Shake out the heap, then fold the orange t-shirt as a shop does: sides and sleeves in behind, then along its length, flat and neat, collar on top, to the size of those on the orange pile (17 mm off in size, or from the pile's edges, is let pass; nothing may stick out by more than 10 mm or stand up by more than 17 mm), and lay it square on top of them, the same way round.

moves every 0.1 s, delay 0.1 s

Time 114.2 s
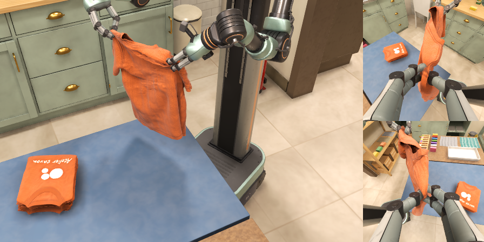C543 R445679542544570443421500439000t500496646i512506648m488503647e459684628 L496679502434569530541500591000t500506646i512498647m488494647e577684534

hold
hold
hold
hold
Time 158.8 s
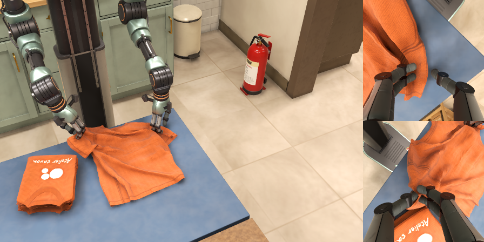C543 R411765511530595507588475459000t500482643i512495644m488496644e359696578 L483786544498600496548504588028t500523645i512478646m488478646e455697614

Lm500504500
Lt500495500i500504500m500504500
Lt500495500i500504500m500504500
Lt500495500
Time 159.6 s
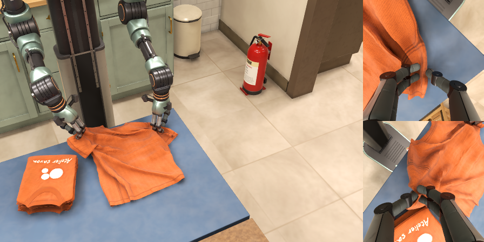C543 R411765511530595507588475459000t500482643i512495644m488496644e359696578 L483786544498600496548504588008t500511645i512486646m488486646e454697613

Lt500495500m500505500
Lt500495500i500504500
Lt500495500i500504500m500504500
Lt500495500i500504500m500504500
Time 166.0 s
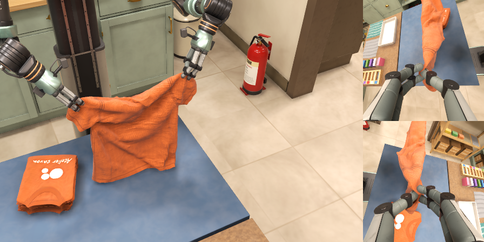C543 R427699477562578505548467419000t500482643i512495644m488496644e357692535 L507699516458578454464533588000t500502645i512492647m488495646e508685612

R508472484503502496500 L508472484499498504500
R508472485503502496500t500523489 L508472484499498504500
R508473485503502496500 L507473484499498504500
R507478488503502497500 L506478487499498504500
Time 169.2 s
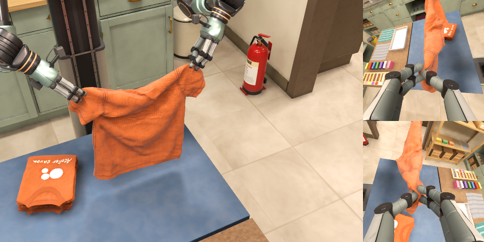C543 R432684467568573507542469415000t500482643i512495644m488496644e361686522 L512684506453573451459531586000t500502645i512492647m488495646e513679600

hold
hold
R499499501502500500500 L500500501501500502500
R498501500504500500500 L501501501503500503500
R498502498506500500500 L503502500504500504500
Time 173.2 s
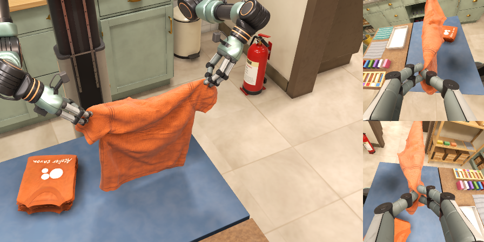C543 R439692451570570514542475413000t500482643i512495644m488496644e368678512 L525692493446570453457525587000t500502645i512492647m488495646e513673585

R513509483489500496500 L513508483490500493500
R513509483489501496500 L513509482491500493500
R514510483489501497500i500484490 L514510482491499493500
R514511483490501498500 L514512483492499493500
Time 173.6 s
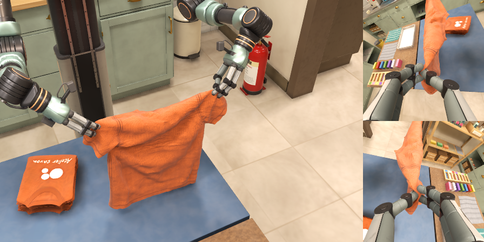C543 R445696443574567503540459418000t500482643i512495644m488496644e371678513 L531696485453568444460540582000t500502645i512492647m488495646e513672582

R514513484491501498500 L514513484493498494500
R513514484491502498500 L513514485493498494500
R510513488493502498500t500523489 L510513488495499495500
R507509493495501499500 L507509492496499496500
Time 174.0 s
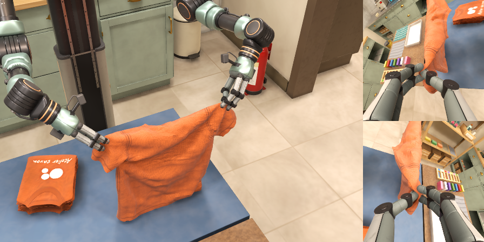C543 R451702437575565494538449423000t500482643i512495644m488496644e375677513 L537702479459566437462551577000t500502645i512493647m488495646e512671579

R503504497 L503504496
hold
hold
hold
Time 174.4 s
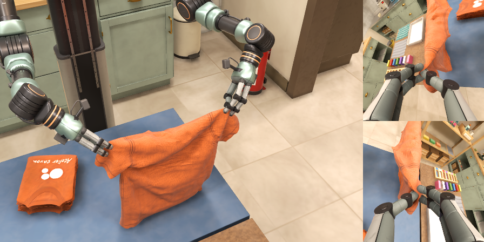C543 R452703435576565492538447424000t500482643i512495644m488496644e376676513 L538704477460565435462553576000t500502645i512493647m488495646e512670579

R499499501
hold
hold
hold
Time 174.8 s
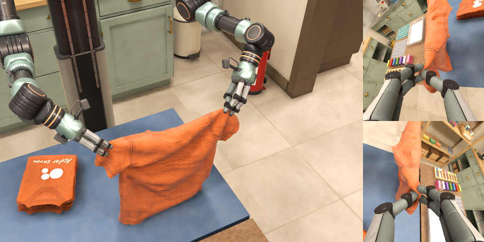C543 R452704435575565492538447424000t500482643i512495644m488496644e376676512 L538704477460565435462553576000t500502645i512493647m488495646e512670579

hold
hold
hold
L499497501
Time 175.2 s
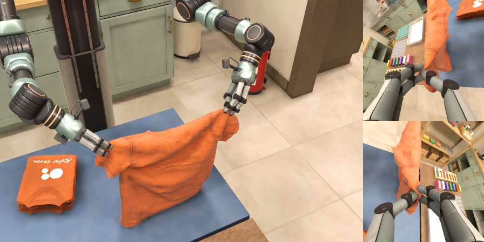C543 R452703435576565492538447424000t500482643i512495644m488496644e376676512 L538704477460565435462553576000t500502645i512493647m488495646e512670579

hold
hold
hold
hold
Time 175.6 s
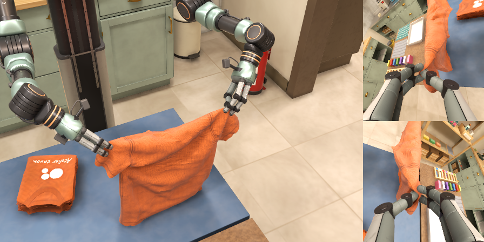C543 R452703435576565492538447424000t500482643i512495644m488496644e376676512 L538703477460565435462553576000t500502645i512493647m488495646e512670578

hold
R496501505 L496502506
R494505510 L494505511500501500500
R491509517501500500500 L491509517501501501500
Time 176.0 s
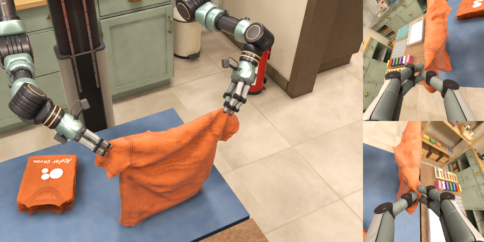C543 R451705437575565492538447424000t500482643i512495644m488496644e375678514 L537705479460565436463552576000t500502645i512493647m488495646e512672581

R489512521 L489511521
R488514522501500501500 L488514523501500501500
R488515522502500501500 L489514523501500501500
R488516522 L489515522501500501500
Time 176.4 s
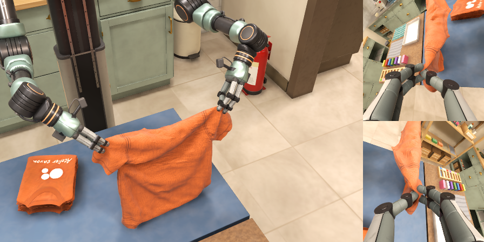C543 R447710445575566493538449423000t500482643i512495644m488496644e371684521 L533710488459566437462551577000t500502645i512493647m488495646e510678589

R489516521 L489516521501500500500
R490516520500500501500 L489516520
R489517521 L489517521501500500500
R490517521501501501500 L490517521501500500500
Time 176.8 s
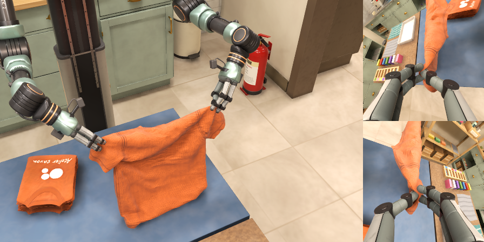C543 R443717454574567494538450422000t500482643i512495644m488496644e366689529 L528718496459567438462550578000t500502645i512492647m488495646e508683599

R490518521 L490517521501500499500
R490517520 L490517520501500499500
R490518520500500501500 L489518520
R490518519 L490518519501499500500
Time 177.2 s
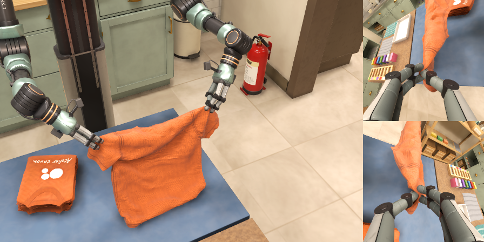C543 R439725462573568494538451421000t500482643i512495644m488496644e362693537 L525725504460568439462549579000t500502645i512492647m488495646e506686607

R490518520500500501500 L490518520
R489517520 L490517520501500500500
R490517520501500501500 L489517520
R489518520501501501500 L489517520501500499500
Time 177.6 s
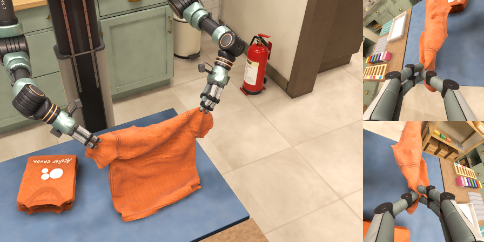C543 R435733470572569494539452421000t500482643i512495644m488496644e359696545 L521733512460569439462548579000t500502645i512492647m488495646e503688616

R490517520 L489517521
R489517521499500500500 L490516521500499499500
R490516521499500500500 L490516521
R489517522 L489516521
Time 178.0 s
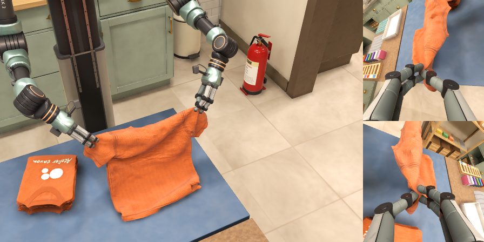C543 R431740478572569493538452421000t500482643i512495644m488496644e355697554 L517740520461570439461548579000t500502645i512492647m488495646e500689624

R489516521499501500500 L489516521499500499500
R489516521 L489516521
R489516521499500501500 L489516521
R489516521499500501500 L489516521500499499500
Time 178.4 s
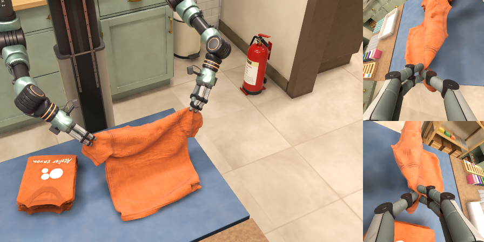C543 R427748487571570492538451421000t500482643i512495644m488496644e351697562 L512748530462569439462549579000t500502645i512492647m488495646e497689632

R489516521498500500500 L489516521
R489516521 L489516521499500498500
R489516521499500500500 L489515521
R490516521 L489516521
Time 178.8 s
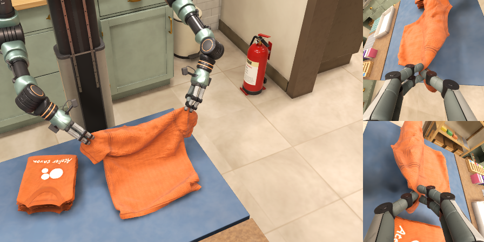C543 R423754495571570490538450422000t500482643i512495644m488496644e347697570 L508754537464570438462550578000t500502645i512492647m488495646e493688639

R490517521499501500500 L489517521500499499500
R489517521498501500500 L489517521499499498500
R489517521497501500500 L489516521498499498500
R489517522497501500500 L489516522498499498500
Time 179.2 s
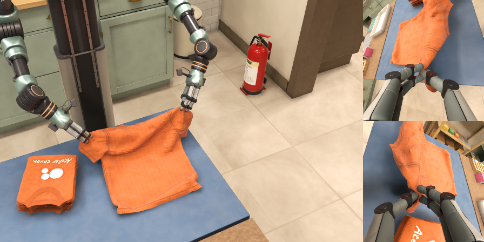C543 R419762503571569488537448423000t500482643i512495644m488496644e345695578 L504762545466570437462551577000t500502645i512493647m488495646e489688646

R489516522497501500500 L489516521498499497500
R489517522497501500500 L489517521498500497500
R490516520497501500500 L490516520498500498500
R491514516 L492513517498499498500
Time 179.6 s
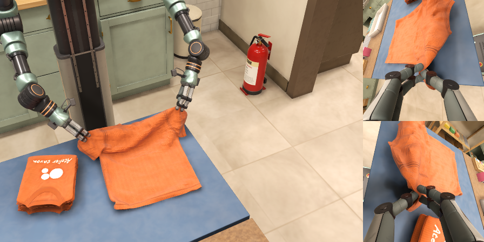C543 R415769512571569484536445425000t500482643i512495644m488496644e343693585 L500769554469569435464555575000t500502645i512493647m488495646e485687651

R493510512498500500500 L493509512
R496505506 L496505507
hold
hold
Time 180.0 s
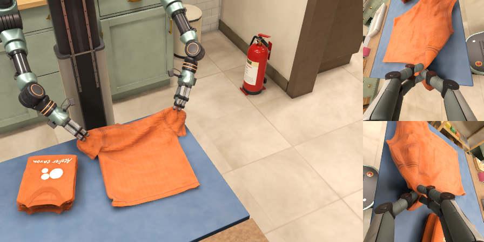C543 R413771515571568482536444426000t500482643i512495644m488496644e342693587 L499771557470568434464556574000t500502645i512493647m488495646e483686652

hold
hold
hold
R500499500 L500500499
hold
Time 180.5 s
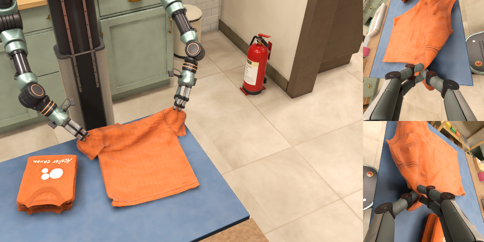C543 R413771515571569482536444426000t500482643i512495644m488496644e342693587 L499771557470569434464556574000t500502645i512493647m488495646e483686652

L500500499
hold
hold
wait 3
R499500500 L498499503499500499500
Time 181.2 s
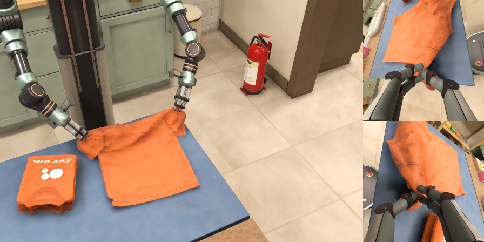C543 R414771515571569482536444426000t500482643i512495644m488496644e342693587 L499772557470569434464556574000t500502645i512493647m488495646e483687652

R499501501499500500500 L497500506
R499502502498500500500 L495501509498501497500
R498503504497500500500 L494502511498501497500
R498504504497500500500 L493504512498501496500
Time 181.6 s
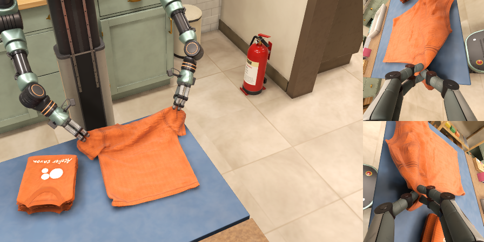C543 R413772515571568481536442427000t500482643i512495644m488496644e342692588 L497772560471568433466559574000t500502645i512493647m488495646e482685655

R499506503496500500500 L494505512497501496500
R499508502496500500500 L494507510497501495500
R499509502495500500500 L495510508496501495500
R500511502494499499500 L496511504495501494500
